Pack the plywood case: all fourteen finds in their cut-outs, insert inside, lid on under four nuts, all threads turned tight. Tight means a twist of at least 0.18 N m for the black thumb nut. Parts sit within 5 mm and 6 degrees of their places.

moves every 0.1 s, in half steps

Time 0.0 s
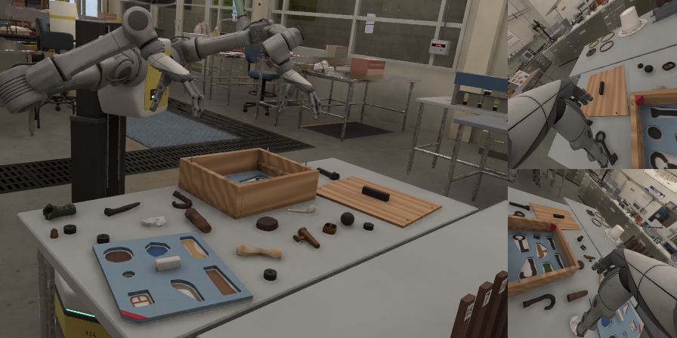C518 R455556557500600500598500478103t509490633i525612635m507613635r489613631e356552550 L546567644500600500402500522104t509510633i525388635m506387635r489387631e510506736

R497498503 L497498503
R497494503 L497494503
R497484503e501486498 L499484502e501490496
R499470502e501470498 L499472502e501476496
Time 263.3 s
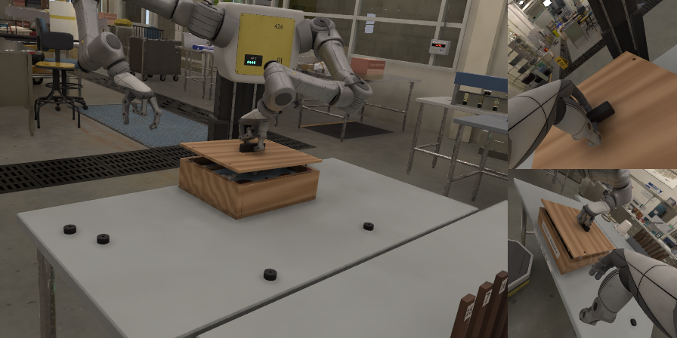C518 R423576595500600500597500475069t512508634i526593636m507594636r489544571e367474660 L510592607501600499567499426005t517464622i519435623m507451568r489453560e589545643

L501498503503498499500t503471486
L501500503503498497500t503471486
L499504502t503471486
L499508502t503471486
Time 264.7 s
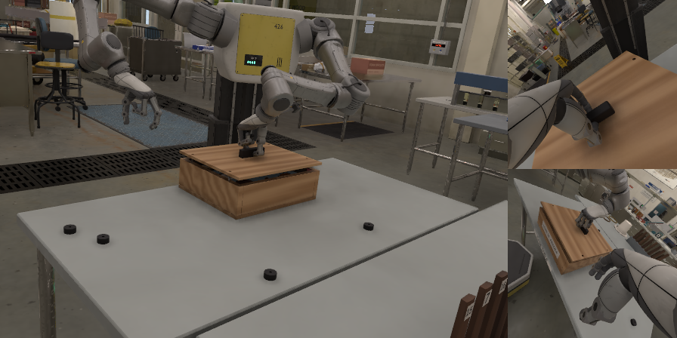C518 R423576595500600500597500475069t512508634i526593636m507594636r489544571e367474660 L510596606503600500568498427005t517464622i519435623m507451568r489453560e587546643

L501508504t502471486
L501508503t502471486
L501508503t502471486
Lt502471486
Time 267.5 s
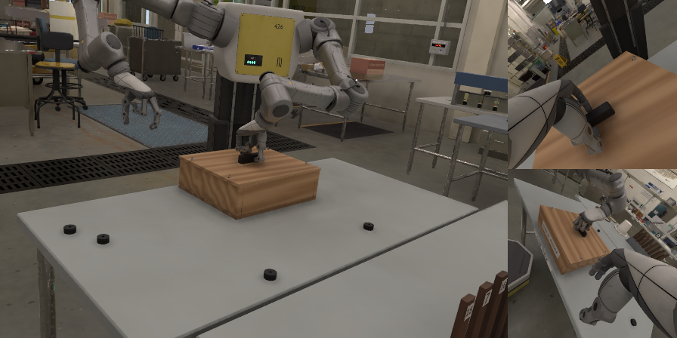C518 R423576595500600500597500475069t512508634i526593636m507594636r489544571e367474660 L509600607503600500568498427019t516474622i517424623m507453580r489457571e586548644

L501478503
L501460503
L503448503
L502440505
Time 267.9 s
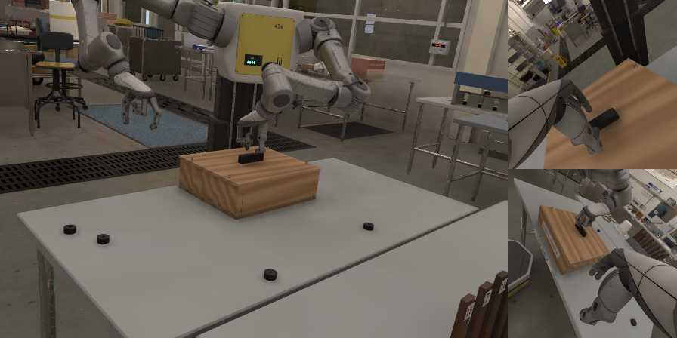C518 R423576595500600500597500475069t512508634i526593636m507594636r489544571e367474660 L510593607503600500568498427019t516474622i517424623m507453580r489457571e588545642

L501440503
L501454503e504468484
L501472503e503470486
L501486503e499482491
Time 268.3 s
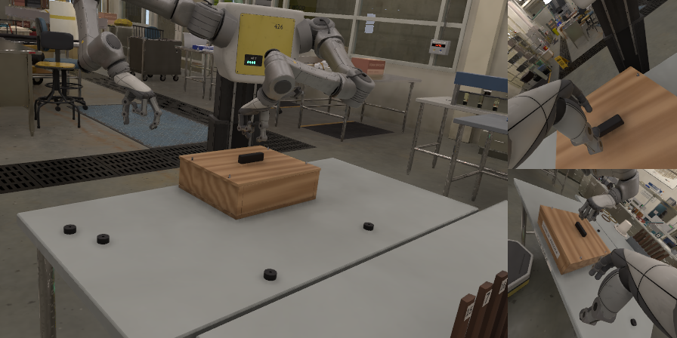C518 R423576595500600500597500475069t512508634i526593636m507594636r489544571e367474660 L510584607503600500568498427019t516474622i517424623m507453580r489457571e589539640

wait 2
L501498503
Li500500501
Lt499502503i500496505m500500505
Lt497512510i502484511m499495524
Lt495525512i504473511m498470547
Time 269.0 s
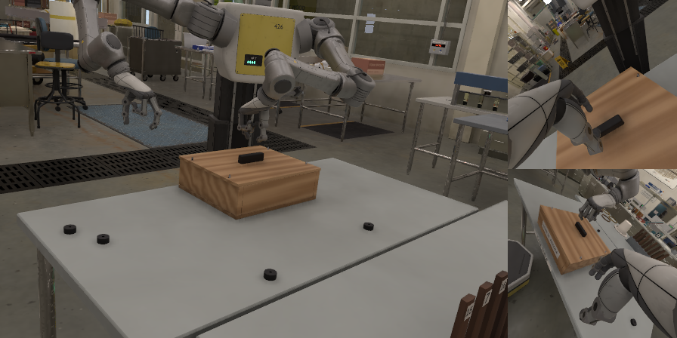C518 R423576595500600500597500475069t512508634i526593636m507594636r489544571e367474660 L510583607503600500568498427022t515475624i517421627m507453583r489457571e590539640

Lt494530507i504474506m499443547
Lt496524501i506482501m500443528
Li505491499m502462507
Lm502485500
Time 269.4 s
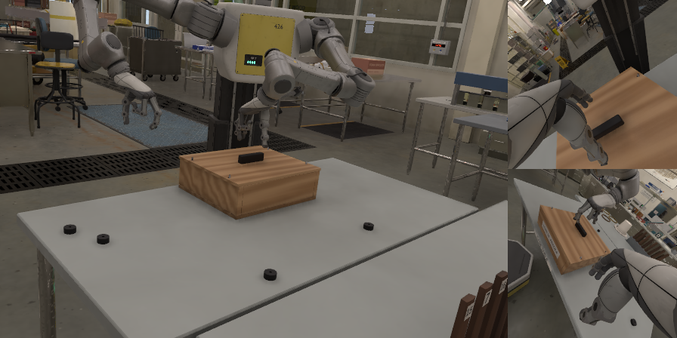C518 R423576595500600500597500475069t512508634i526593636m507594636r489544571e367474660 L510584607503600500568498427102t509509633i524389635m506392636r489457571e590539640

hold
hold
B503496500
B509489500
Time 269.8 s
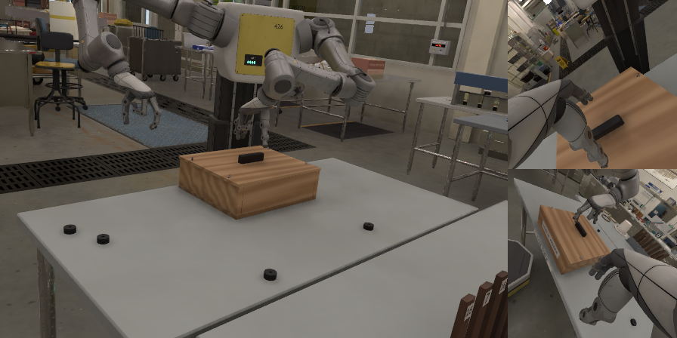C518 R423576595500600500597500475069t512508634i526593636m507594636r489544571e367474659 L510583607503600500568498427104t509510633i525388635m507388635r489457571e589539639

B517481500
B523473500
B529466500
B534460501
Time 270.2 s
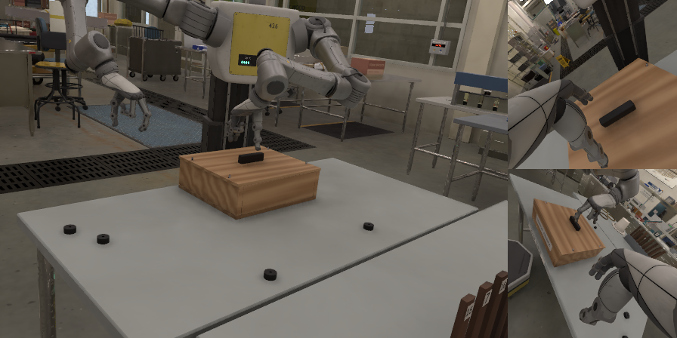C518 R416576583500600500597500475069t512508634i526593636m507594636r489544571e360474646 L503584594503600500568498427104t509510633i525388635m507388635r489457571e582539627

B539456501
B542452500
B544449500
B545447500
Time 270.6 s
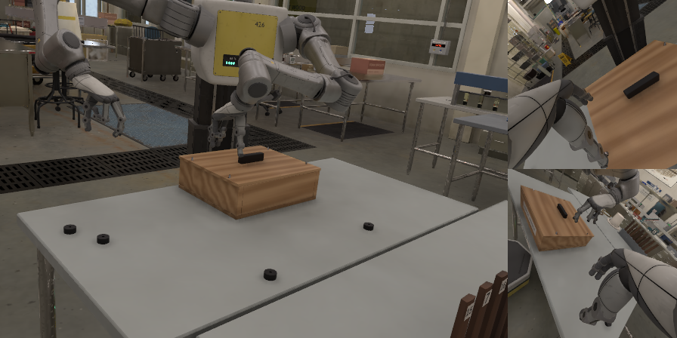C518 R404576560500600500597500475069t512508634i526593636m507594636r489544571e347474624 L490583571503600500568498427104t509510633i525388635m507388635r489457571e570539604

B545447500
B545448500
B543450501
B540454501
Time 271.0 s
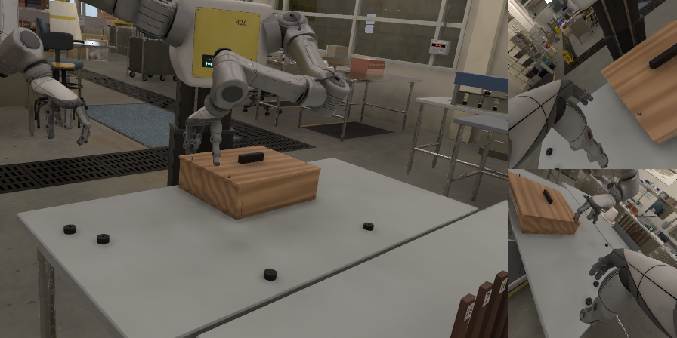C518 R389576534500600500597500475069t512508634i526593636m507594636r489544571e333474599 L476584546503600500568498427104t509510633i525388635m507388635r489457571e556539579

B536458500
B531464500
B525470500
B519478500
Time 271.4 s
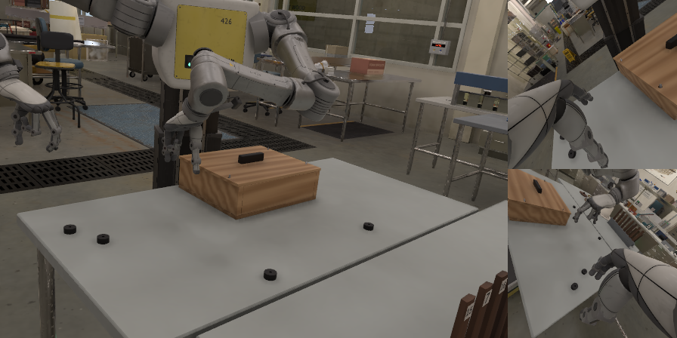C518 R379576516500600500597500475069t512508634i526593636m507594636r489544571e323474581 L466584527503600500568498427104t509510633i525388635m507388635r489457571e546539561

B512486500
B506494500
hold
hold
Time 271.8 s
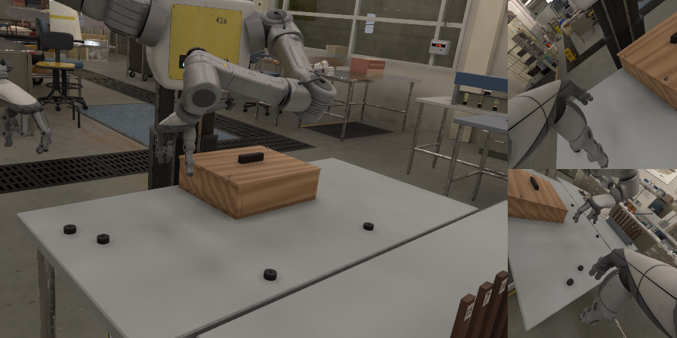C518 R377576512500600500597500475069t512508634i526593636m507594636r489544571e321474576 L464583523503600500568498427104t509510633i525388635m507388635r489457571e544539557

hold
hold
hold
hold
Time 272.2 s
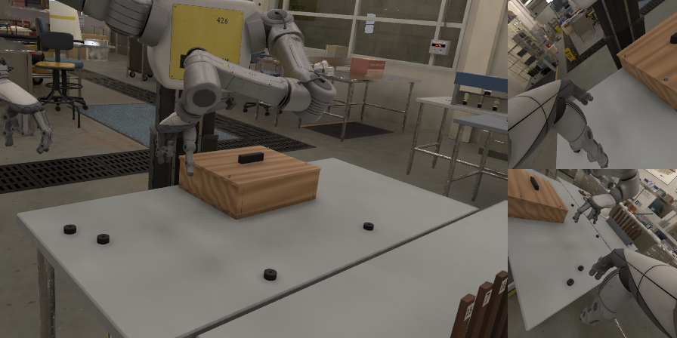C518 R377576512500600500597500475069t512508634i526593636m507594636r489544571e321474576 L463584523503600500568498427104t509510633i525388635m507388635r489457571e543539557

hold
hold
L506500500500496500500t501495501i500504501m500503500
L511504493500490500500t501492501i500508501m500507500
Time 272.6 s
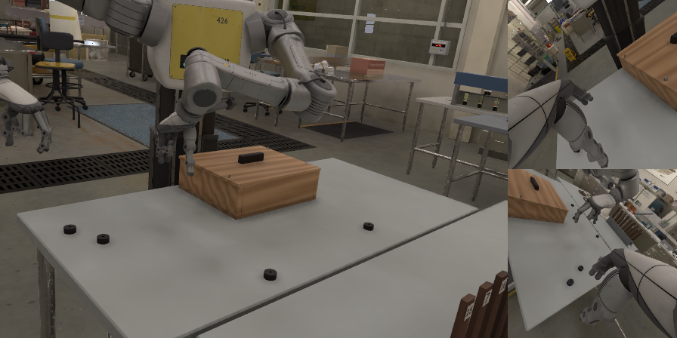C518 R377576512500600500597500475069t512508634i526593636m507594636r489544571e321474576 L464584523503600500569498427104t509509633i525389635m507388635r489457571e544539557

L523512485500480500500t502489500i500510500m500510500
L534518478499472502500t502490500i500510500m500510500
L545524472499462502500t502491500i500509500m500510500
L554528462499452502500t502491500i500510500m500510500
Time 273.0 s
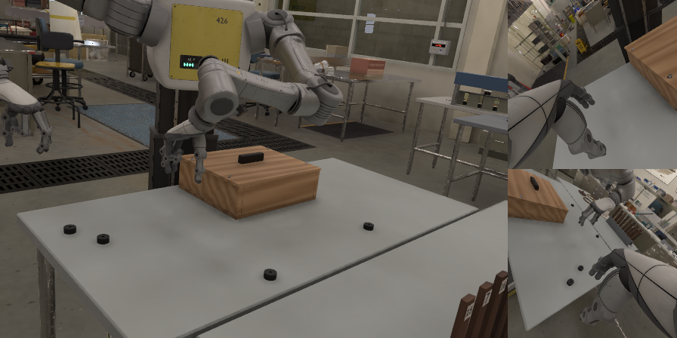C518 R377576512500600500597500475069t512508634i526593636m507594636r489544571e321474576 L470587518503600501582498442078t511496634i525402636m507401635r489457571e550542560

L565534456499442502500t502490500i500510500m500511500
L572538450499438502500t502489500i500510500m500511500
L575540447497434501500t502490500i500510500m500511500
L575540447497434501500t500501500i500500499m500501500
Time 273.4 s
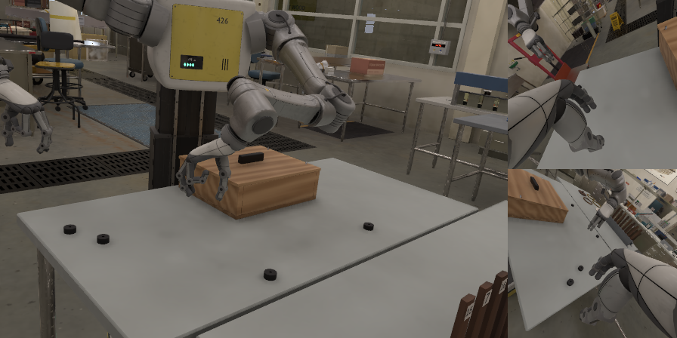C518 R377576512500600500597500475069t512508634i526593636m507594636r489544571e321474576 L484595508501600502599499483052t513483634i525415636m507415635r489457571e560548568

L574542449497434501500t500490499i500505499m500505499r500500499
L574542449497434501500t500501500i500502500m500502500r500500501
L575540447495432502500t500497500i500505500m500505500r500500501
L575540447496432500500t500496500m500502500r501500500
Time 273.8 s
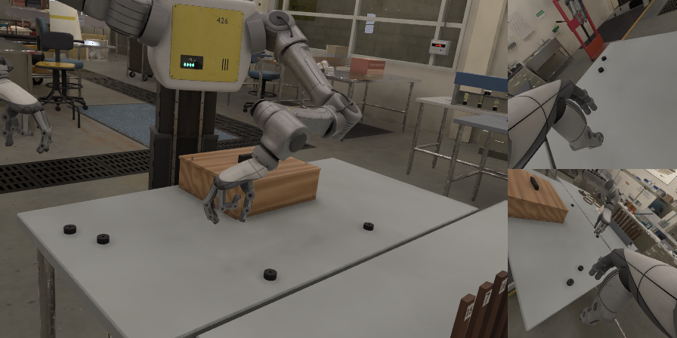C518 R377576512500600500597500475069t512508634i526593636m507594636r489544571e321474576 L498603497499600502597500525045t514480634i525418635m507418635r489457571e567554577

R501498503 L573540448496432500500t502478496i499509499m500509498r500500497
L573540448496434500500t500499500i500501500m500501500r500500499
L567538452496440500500
L560532458496446499500
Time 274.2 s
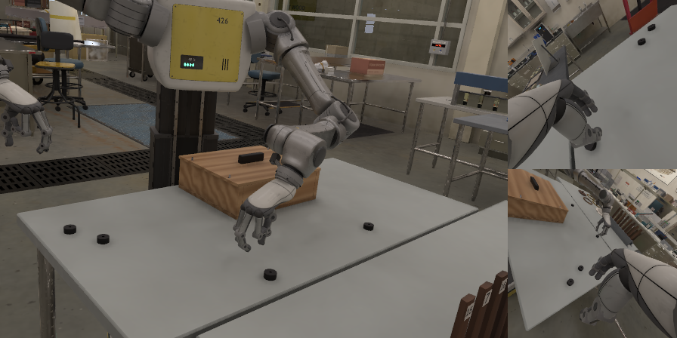C518 R377576512500600500597500475069t512508634i526593636m507594636r489544571e321474576 L513612486498600500574501567031t515471633i525423635m507423635r489457570e567560583

L549526467496456499500r500500501
L538520473496466499500
L523514483498476499500
L514506490498484499500
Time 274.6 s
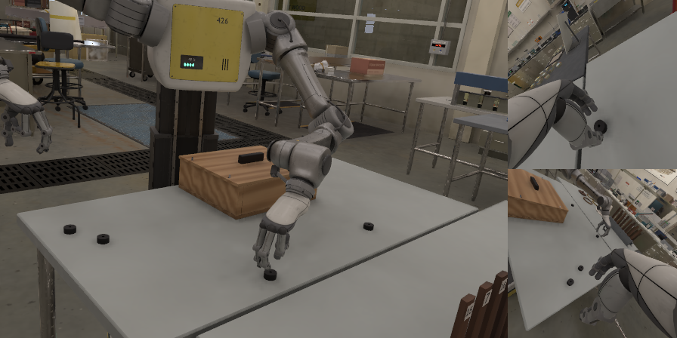C518 R377576512500600500597500475069t512508634i526593636m507594636r489544571e321474576 L523618478498600499550502587041t514478634i525421635m507421635r489457571e564564584

L506502496
hold
hold
hold
L500504504
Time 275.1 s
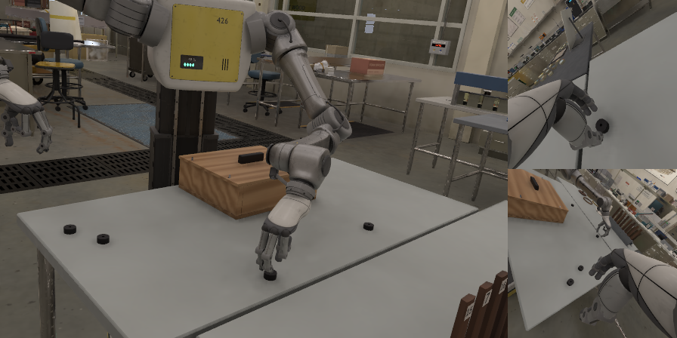C518 R377576512500600500597500475069t512508634i526593636m507594636r489544571e321474576 L524618478499600498547502588041t514478634i525421635m507421635r489457571e563565584

L500510506
L500520506
L500526504
L501524503
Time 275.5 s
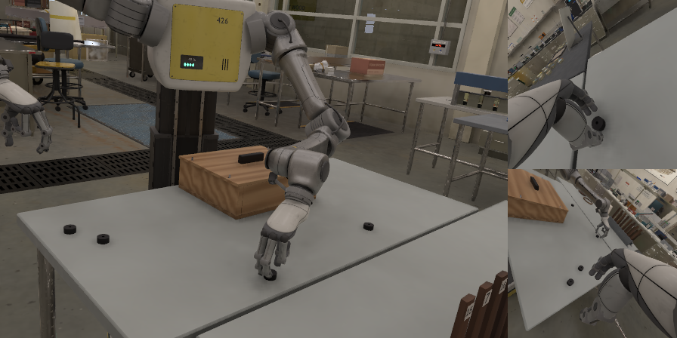C518 R377576512500600500597500475069t512508634i526593636m507594636r489544571e321474576 L524623478499600498547502588041t514478634i525421635m507421635r489457571e562566585

L501516503
hold
L499500502
hold
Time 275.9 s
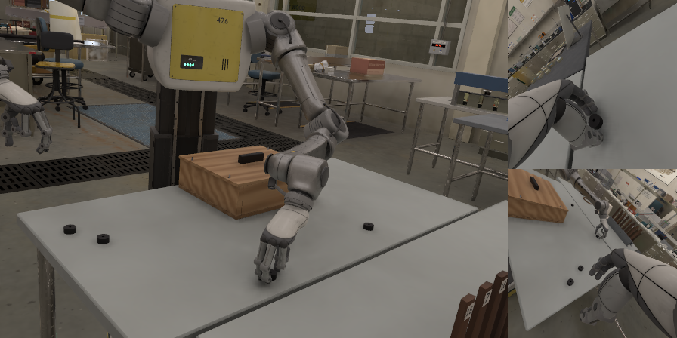C518 R377576512500600500597500475069t512508634i526593636m507594636r489544571e321474576 L524625478499600498547502588041t514478634i525421635m507421635r489457571e561567585

Lt501497500i500503500m500503500
Lt501495500i500504500m500505500
Li500504500
Lt501496500i500504500m500505500
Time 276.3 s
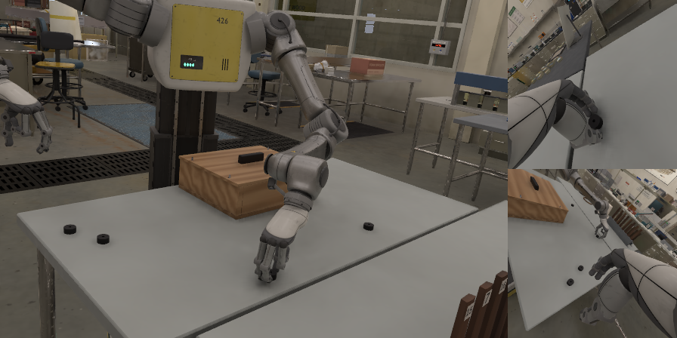C518 R377576512500600500597500475069t512508634i526593636m507594636r489544571e321474576 L524625478499600498547502588033t515474634i525425635m507425635r489457571e561567585

Lt501497500i501504500m500505500
Lt500497500i500504500m500505500
Lt500497500i500504500m500505500
Lt501497500i500504500m500505500
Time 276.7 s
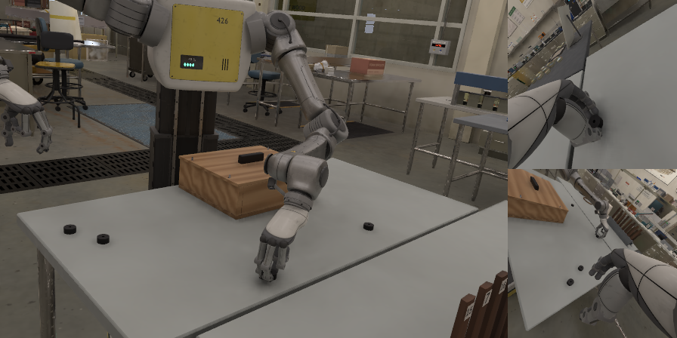C518 R377576512500600500597500475069t512508634i526593636m507594636r489544571e321474576 L524625478499600498547502588025t515471634i525429635m507430635r489457571e561567585

Lt500501500i500504500m499500500
Li500504500m500499500
Li500505500
Lt501495499i500501499m500503499
